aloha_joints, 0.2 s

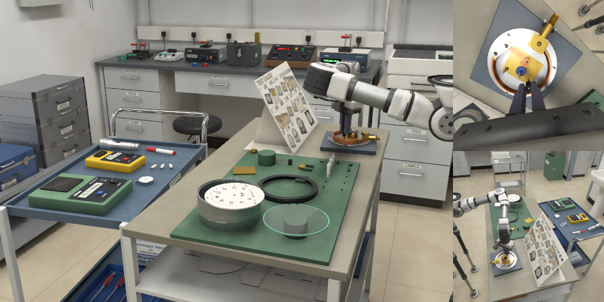R joints -3 103 93 105 78 83 29, 559 -374 70, 0 0 -100, -76 65 0, 12. Torso joints 616. Base. Camera 341 1399 632, 34 -87 -35, -93 -36 -2
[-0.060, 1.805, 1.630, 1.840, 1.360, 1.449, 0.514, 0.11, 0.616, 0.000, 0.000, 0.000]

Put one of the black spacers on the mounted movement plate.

[-0.059, 1.799, 1.638, 1.842, 1.369, 1.442, 0.512, 0.00, 0.616, 0.000, 0.000, 0.000]
